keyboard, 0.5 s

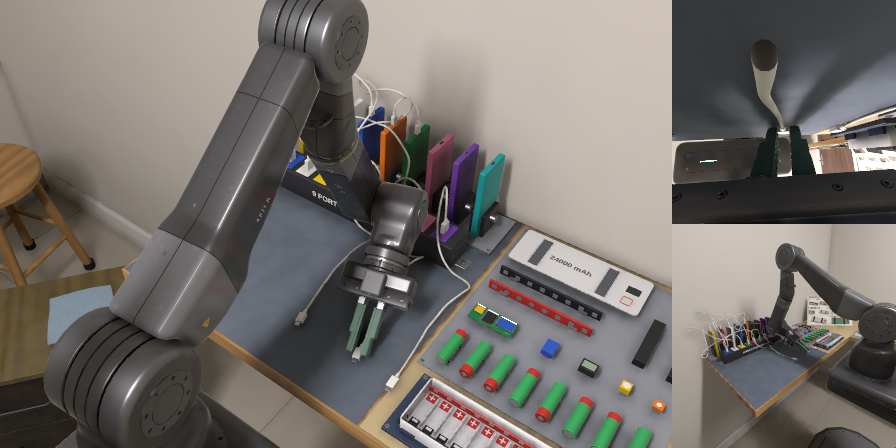R 21 820 621, -32 57 -76, 92 0 -39, 12. Base. Camera 836, -1 67 74, 100 2 0

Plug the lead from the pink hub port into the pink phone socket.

> d4 r34 w5 i2 q1 j1 x11
